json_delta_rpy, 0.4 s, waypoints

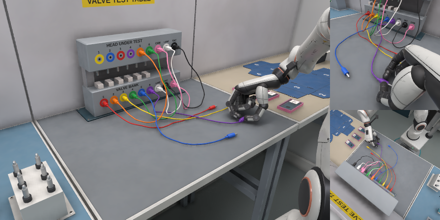R 493 -195 853, -22 44 -87, 89 45 0, 1, tips 25 49 155, 27 79 157, 9 64 89, -14 61 79, -31 59 72. Base. Camera -83 460 1312, 77 -45 -45, -50 -87 1

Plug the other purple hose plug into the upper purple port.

{"arm": {"position": {"x": -0.5, "y": -0.7, "z": -3.7}, "rotation": {"roll": 0.3, "pitch": 0.6, "yaw": 0.5}, "grip": 0.09, "thumb": {"thumb_x": 0.0, "thumb_y": -7.3, "thumb_z": -0.8}, "index": {"index_x": -1.6, "index_y": 9.9, "index_z": -0.8}, "middle": {"middle_x": 0.0, "middle_y": -1.0, "middle_z": 6.5}, "ring": {"ring_x": 0.0, "ring_y": -2.0, "ring_z": 4.0}, "little": {"little_x": 0.5, "little_y": -2.0, "little_z": 4.0}}, "base": {"forward": -0.3, "left": 0.4, "turn_left": 0.0}}
